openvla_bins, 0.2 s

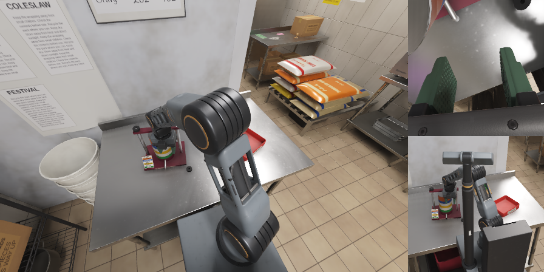R -167 60 694, 0 67 75, 100 3 -3, 48. Base. Head -18 48. Camera 747, 0 -66 -75

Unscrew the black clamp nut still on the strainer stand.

106 105 111 128 141 143 130 128 128 128 128 128
